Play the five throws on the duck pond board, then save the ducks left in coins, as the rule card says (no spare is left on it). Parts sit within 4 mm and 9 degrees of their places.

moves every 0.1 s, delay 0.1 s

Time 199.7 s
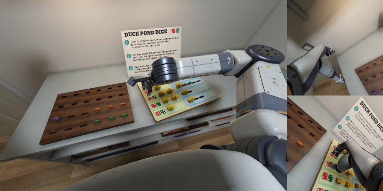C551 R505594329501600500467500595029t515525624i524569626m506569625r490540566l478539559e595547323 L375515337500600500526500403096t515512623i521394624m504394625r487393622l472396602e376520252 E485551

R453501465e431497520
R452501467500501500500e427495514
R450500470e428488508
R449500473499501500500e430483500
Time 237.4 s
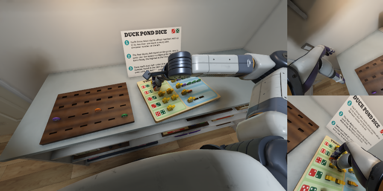C551 R522593337500600500468500595001t515537624i523552626m506554625r490543556l478542551e614548310 L375516337500600500526500403096t515512623i521394624m504394625r487393622l472396602e375520251 E485551

R558500506500499500500
R558500501
R558500497500498500500
R558500492
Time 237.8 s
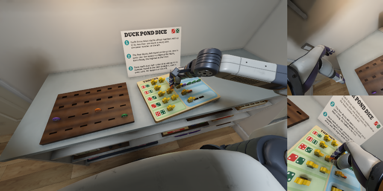C551 R546593340500600500467500594001t515537624i523552626m506554625r490543556l478542551e632550286 L375516337500600500526500403096t515512623i521394624m504394625r487393622l472396602e375520251 E485551

R556500485500498500500
R553502480
R548509483e508503440 Le499500500
R540518489500499499500
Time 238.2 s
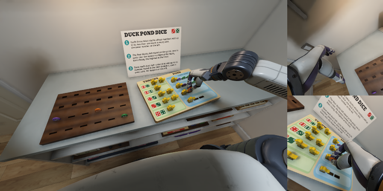C551 R568593335500600500464500593001t515537624i523552626m506554625r490543556l478542551e641550258 L375516337500600500526500403096t515512623i521394624m504394625r487393622l472396602e375520251 E485551

R526525495
R511527498499499500500
R503520500
R500511501
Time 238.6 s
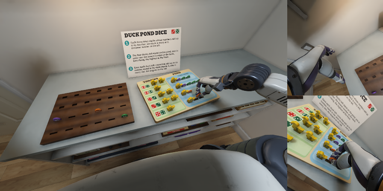C551 R580602332500600500463500593001t515537624i523552626m506554625r490543556l478542551e641551246 L375516337500600500526500403096t515512623i521394624m504394625r487393622l472396602e375521251 E485551

hold
R500501500
hold
hold
hold
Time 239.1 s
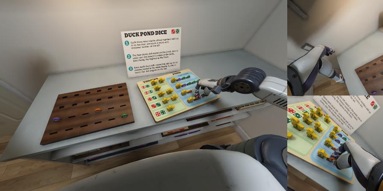C551 R580605332500600500463500593001t515537624i523552626m506554625r490543556l478542551e641551246 L375516337500600500526500403096t515512623i521394624m504394625r487393622l472396602e375521251 E485551

R500501500501501500500
R499502501501504500500
R499504502501504500500
R499506501t501515495
R500507500500501500500
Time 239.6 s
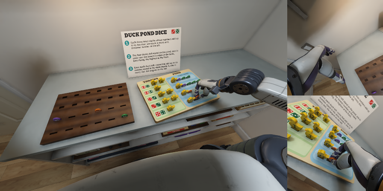C551 R580606333500600501466499594001t515537624i523552626m506554625r490543556l478542551e641551246 L375516337500600500526500403096t515512623i521394624m504394625r487393622l472396602e375521251 E485551

R500506500
R500506500
R500506500
R500506500
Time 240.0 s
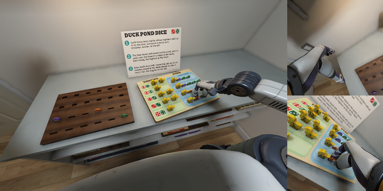C551 R580609333500600501467499594001t514537624i523552626m506554625r490543556l478542551e641550247 L375516337500600500526500403096t515512623i521394624m504394625r487393622l472396602e375521251 E485551

R500504500
hold
R500501500
hold
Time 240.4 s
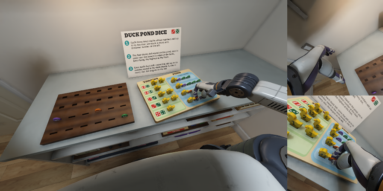C551 R580610333500600501467499594001t514537624i523552626m506554625r490543556l478542551e641550247 L375516337500600500526500403096t515512623i521394624m504394625r487393622l472396602e375521251 E485551

hold
Rt501510497i499494497m500496498
R500500500t500502500i500499500m500499500
Rt500498500i500502500m500502500
R500498500t500497500i499504500m500504500
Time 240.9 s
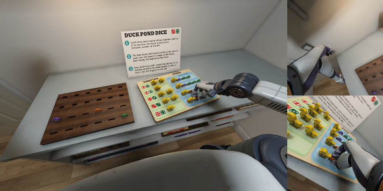C551 R580610333500600501467499594002t514536624i524552626m506554625r490543556l478542551e641550247 L375516337500600500526500403096t515512623i521394624m504394625r487393622l472396602e375521251 E485551

R500493500t500494500i499508500m500507500r500499501l500500501
R500485500t501486499i501517498m500514500r500498504
R497475500t501489500i501518499m500511500r500499503l501498505e500504499
R492469501t501495500i501512499r500498506l500499503e500505506
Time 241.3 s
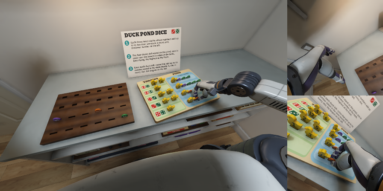C551 R580607333500600501467499594016t514529625i523559626m506561625r490542557l478542552e641550246 L375516337500600500526500403096t515512623i521394624m504394625r487393622l472396602e375521251 E485551

R478472508i500504500r500500504l501497504
R463480517i500499500m501501500l501498503
R452489521499501500500r500500502l501499503
R448496521t500501500r500500502
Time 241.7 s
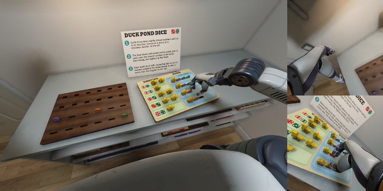C551 R571597336500600501467499594030t515524625i524570625m506568625r490541562l479538557e641551256 L375516337500600500526500403096t515512623i521394624m504394625r487393622l472396602e375521252 E485551

R446500514500501500500r500500502
R444500508r500500502l500500501
R443500502l500500501
R442500498500501500500r500499501e465496559
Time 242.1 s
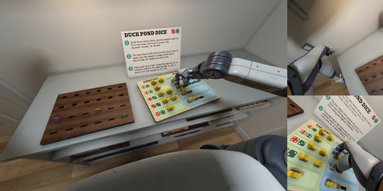C551 R550596342500600500468500595029t515525625i524569625m507569625r490541565l479539558e633550283 L375516337500600500526500403096t515512623i521394624m504394625r487393622l472396602e375521251 E485551

R443500493e461495556
R444499489e457494552
R445500484500501500500
R446500480
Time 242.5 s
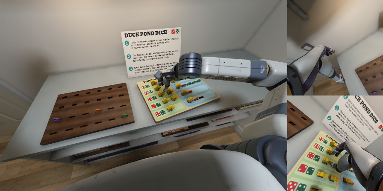C551 R527595339500600500469500595029t515525625i524569625m507569625r490540566l479539559e618549306 L375516337500600500526500403096t515512623i521394624m504394625r487393622l472396602e375521251 E485551

R448500475
R450500470
R454500467500501500500e438494530
R456500463
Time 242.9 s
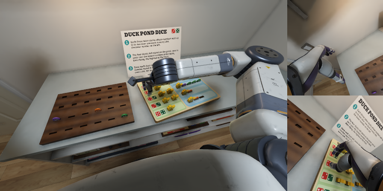C551 R506595329500600500470500595029t515525625i524569625m507569625r490540566l479539559e595548323 L375516337500600500526500403096t515512623i521394624m504394625r487393622l472396602e376520251 E485551

R459500460
R461501458e433490514
R463507463500501500500e436487509
R467513471e443487503
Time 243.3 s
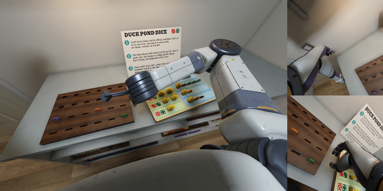C551 R488595313500600500471500596029t515525625i524569625m507569625r490540566l479539559e568545331 L375516337500600500526500403096t515512623i521394624m504394625r487393622l472396602e375521251 E485551

R474519481e458490500
R484521492499501501500e475497498
R493517498e490505500
R498510500
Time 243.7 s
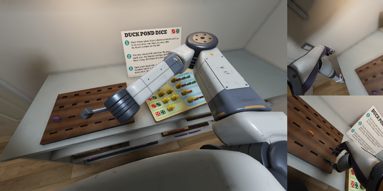C551 R478602305500600501473500596029t515525625i524569625m507569625r490540566l479539559e550541331 L375516337500600500526500403096t515512623i521394624m504394625r487393622l472396602e376521251 E485551

R500504500500500500500
hold
hold
hold
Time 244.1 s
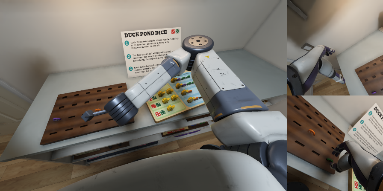C551 R477605305500600500473500596029t515525625i524569625m507569625r490540566l479539559e548543331 L375516337500600500526500403096t515512623i521394624m504394625r487393622l472396602e375521251 E485551

hold
R501506500t500506500i500495500m500495500
R501511500
R500514500i500495500m500495500
R499513501t500505500i500495500m500495500
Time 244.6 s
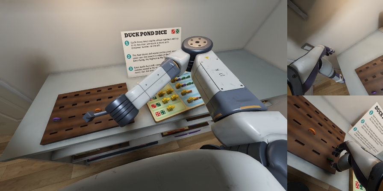C551 R477608305500600500473500596022t515529625i524566626m507565625r490540566l479539559e548545332 L375516337500600500526500403096t515512623i521394624m504394625r487393622l472396602e375521251 E485551

R500510500t500505500i500495500m500495500
R500506500t500505500i500494500m500495500
Rt500505500i500494500m500495500
R500501500t500505500i500494500m500495500
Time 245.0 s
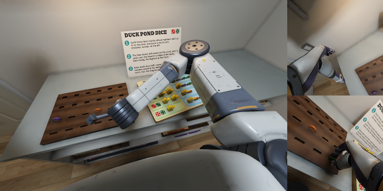C551 R477612305500600500473500596010t515534625i524560626m507560625r490540566l479539559e548548332 L375516337500600500526500403096t515512623i521394624m504394625r487393622l472396602e375521251 E485551

Rt500505500i500494500m500495500
Rt500502500i500494500m500495500
Rt500504498i499497499m499498499
Rt501511496i499496498m499497498r500500498l500501499
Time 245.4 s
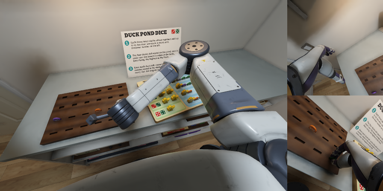C551 R477612305500600500473500596003t515537625i524554627m507555626r490540566l479539559e548548332 L375516337500600500526500403096t515512623i521394624m504394625r487393622l472396602e375521251 E485551

Rt502517494i498494496m499495497r500500497l501500497
Rt502518494m500495497l501501497
Rt502518494i498493496m500493497r500500497
Ri498491497r500500497l501501498
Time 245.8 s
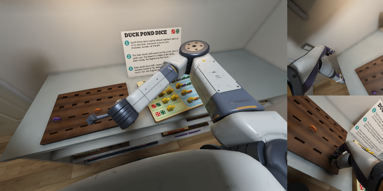C551 R477612305500600500473500596001t515538624i524554626m506555625r490540563l479539557e548548332 L375516337500600500526500403096t515512623i521394624m504394625r487393622l472396602e375521251 E485551

Rt502515495i498490497l500500498
R500499500r500500497l500500498
R500495500
R500489500r500501497l500501498
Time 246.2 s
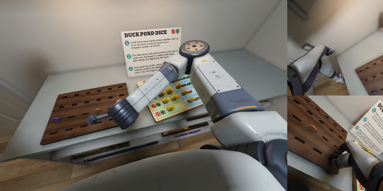C551 R477612305500600500473500596001t515539625i524554626m507555626r490540560l479540554e548548332 L375516337500600500526500403096t515512623i521394624m504394625r487393622l472396602e375521251 E485551

R500479500e502484499
R503471501
R514465507r499501498l500501498
R526464515500499500500
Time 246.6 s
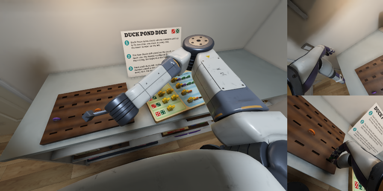C551 R478604305500600500473500596001t515539625i524554626m507555626r490541558l479541553e549542331 L375516337500600500526500403096t515512623i521394624m504394625r487393622l472396602e375521251 E485551

R533475528
R535488540500499500500r500502499
R538497544500499500500e569503487
R542500541500498500500e568502480
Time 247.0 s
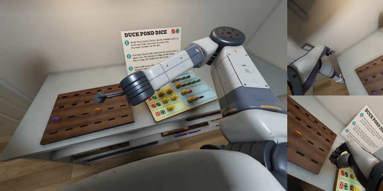C551 R489593315500600500472500596001t515539625i524554626m507555626r490542556l478542551e570537330 L375516337500600500526500403096t515512623i521394624m504394625r487393622l472396602e375521251 E485551

R546500536
R549500532500499500500
R552500527500499500500
R554500524
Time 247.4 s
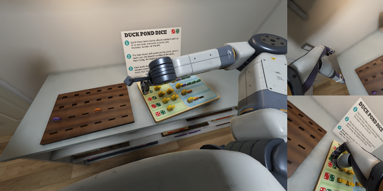C551 R507593331500600500470500595001t515539625i524554626m507555626r490543556l478542551e598540320 L375516337500600500526500403096t515512623i521394624m504394625r487393622l472396602e375521251 E485551

R556500519501499500500
R557500515501498500500
R558500509
R559500505500499499500
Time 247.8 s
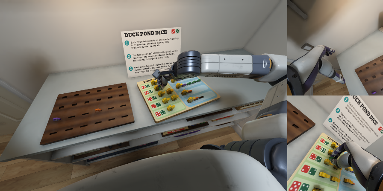C551 R530593339499600500468500595001t515539625i524554626m507555626r490543556l478542551e621545302 L375516337500600500526500403096t515512623i521394624m504394625r487393622l472396602e375521251 E485551

R559500499500499499500
R559500494500498500500
R559500489
R558500486500499500500e516514432
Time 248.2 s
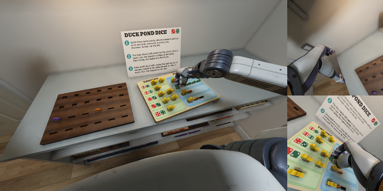C551 R554593340500600500466500594001t515539625i524554626m507555626r490543556l478542551e636550277 L375516337500600500526500403096t515512623i521394624m504394625r487393622l472396602e375521251 E485551

R558500487500499499500e510515437
R556502490e504515445
R551509497499498500500
R543518504
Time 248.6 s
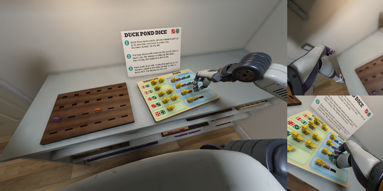C551 R577594335500600501465499594001t515539625i524554626m507555626r490543556l478542551e641556251 L375516337500600500526500403096t515512623i521394624m504394625r487393622l472396602e375521251 E485551

R527525506
R512527503
R503520501
R500511500
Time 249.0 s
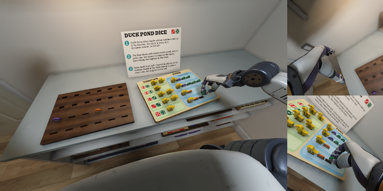C551 R589603336499600500463500593001t515539625i524554626m507555626r490543556l478542551e641556243 L375516337500600500526500403096t515512623i521394624m504394625r487393622l472396602e375521251 E485551

hold
hold
hold
R500501500501501500500
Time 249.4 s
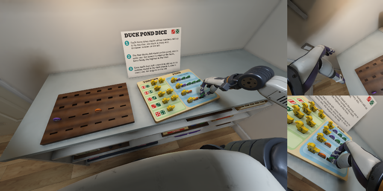C551 R589605336500600500463500593001t515539625i524554626m507555626r490543556l478542551e641556243 L375516337500600500526500403096t515512623i521394624m504394625r487393622l472396602e375521251 E485551

R500503500502502500500
R501505499502503501500
R501506500
R500507500i497490496m499492496e500502499
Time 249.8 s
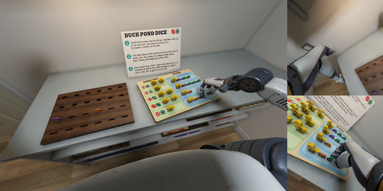C551 R590607336499600502466498594001t515539625i524554626m507555626r490543556l478542551e641556242 L375516337500600500526500403096t515512623i521394624m504394625r487393622l472396602e375521251 E485551

R500507500e500502500
R500506500e499502502
R500506500e500502500
R500506500e500499501
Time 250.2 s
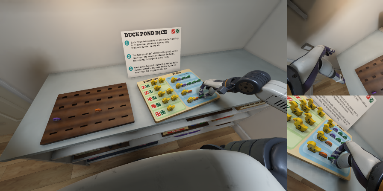C551 R590609336499600502466498594001t515538625i523554626m507555625r490543556l478542551e641557242 L375516337500600500526500403096t515512623i521394624m504394625r487393622l472396602e375521251 E485551

Re500499500
R500502500
hold
hold
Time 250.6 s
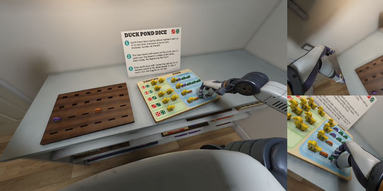C551 R590610336499600502466498594001t515538625i523554626m507555625r490543556l478542551e641557242 L375516337500600500526500403096t515512623i521394624m504394625r487393622l472396602e375521251 E485551

Rt502510497i499493498m499495498
R500500500t500502499i500498499m500499499
R500499500t500498500i500502500m500502500
R500498500t500497500i500504500m500504500
R500493500t500494500i500508500m500507500r500499501l500500501
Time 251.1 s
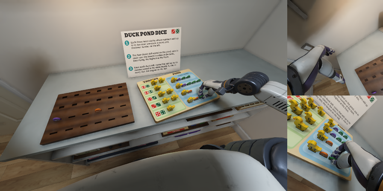C551 R590610336499600502466498594004t515536625i524555626m507556625r490543556l478542551e641557242 L375516337500600500526500403096t515512623i521394624m504394625r487393622l472396602e375521251 E485551

R500487500t500482499i499521500m500518500r500498504l500499504
R500477500i500517499l500499503
R500468500t500488500r500498507l501498505
R500458500t500496500r500499505l500500503e499504506
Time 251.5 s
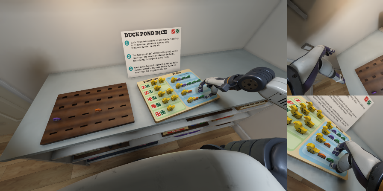C551 R590603336499600502466498594037t515521624i523573626m507573625r490541559l478541554e641556242 L375516337500600500526500403096t515512623i521394624m504394625r487393622l472396602e375521251 E485551

R500451500r500500504l500500503e500504508
R500450500r500500502l500500502e500500512
R500453501r500500502e500498516
R500462500i500499500r500500502
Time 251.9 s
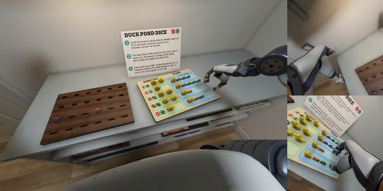C551 R590584336499600502466497594041t515519624i524575625m507575625r490540564l478540558e641557244 L375516337500600500526500403096t515512623i521394624m504394625r487393622l472396602e375521251 E485551

R500471500l501500501
R500482500
R500491500
R500497500l500499501
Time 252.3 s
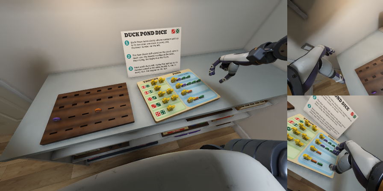C551 R590573336499600502466498594040t515519624i524574625m507575625r490540566l479540559e641557249 L375516337500600500526500403096t515512623i521394624m504394625r487393622l472396602e375521251 E485551

hold
R500500501
hold
R500500500
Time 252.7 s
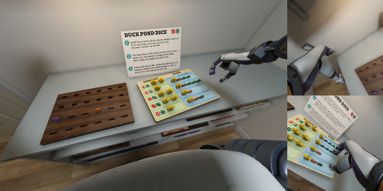C551 R590573336499600502466498594040t515519624i524574625m507575625r490540566l479539560e641556249 L375516337500600500526500403096t515512623i521394624m504394625r487393622l472396602e375521251 E485551

hold
hold
hold
hold
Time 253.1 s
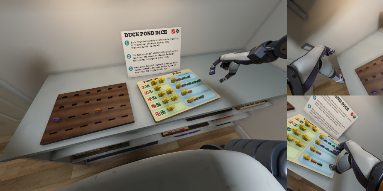C551 R590573336499600502466498594040t515519624i524574625m507575625r490540566l478539560e641556249 L375516337500600500526500403096t515512623i521394624m504394625r487393622l472396602e375521251 E485551

hold
hold
hold
hold
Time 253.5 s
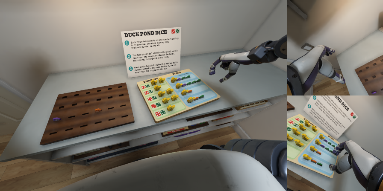C551 R590573336499600502466498594040t515519624i524574625m507575625r490540566l478539560e641556249 L375516337500600500526500403096t515512623i521394624m504394625r487393622l472396602e375521251 E485551

done
